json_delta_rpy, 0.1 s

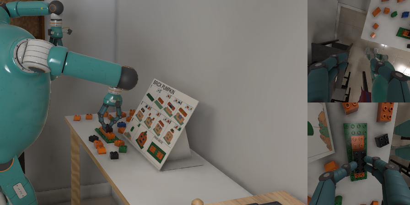R 415 -74 57, -17 4 -98, -97 19 17, 15, tips 0 -12 141, 12 20 146, -12 20 147. L 332 311 318, 0 1 -100, 0 -100 -1, 55, tips 0 37 146, 12 -36 147, -12 -36 147. Base. Camera -530 -1737 681, 56 78 -26, 82 -57 4

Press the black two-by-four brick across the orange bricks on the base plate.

{"right": {"grip": 0.00, "middle": {"middle_x": 0.0, "middle_y": -1.0, "middle_z": -0.7}}}
